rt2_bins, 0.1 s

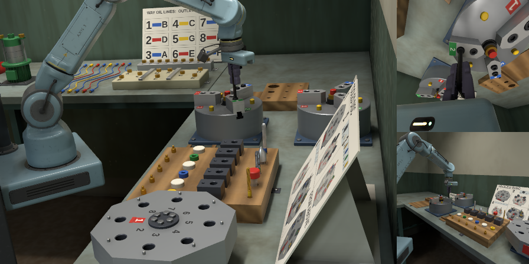R 579 -220 185, 2 -1 -100, -19 98 -1, 7. Base. Camera -163 -1643 622, 37 86 -35, 90 -42 -9

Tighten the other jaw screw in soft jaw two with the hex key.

0 128 127 128 129 128 85 255 128 128 128
